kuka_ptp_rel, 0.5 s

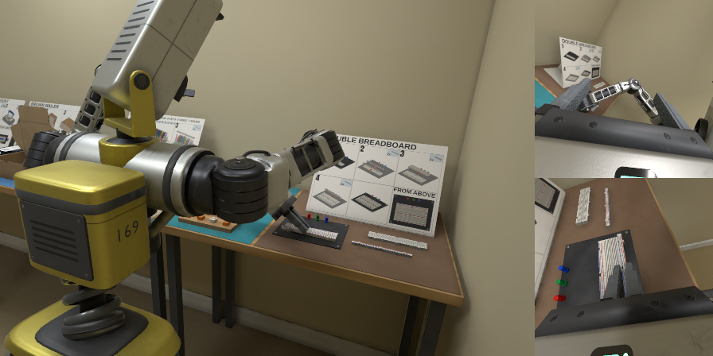R joints 96 17 -122 86 -101 108 157, 464 -234 34, 0 -78 -63, -100 0 0, 8. L joints 60 46 -9 124 -73 64 25, 366 106 431, 31 -95 -7, -85 -31 42, 110. Torso joints 331. Base. Camera -423 -450 473, 89 34 -30, 37 -93 4

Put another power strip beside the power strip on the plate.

R: PTP_REL {A1 -1.15, A2 -1.83, A3 -1.09, A4 -1.70, A5 -0.63, A6 1.04, A7 0.39}
R: GRIP(0.3)
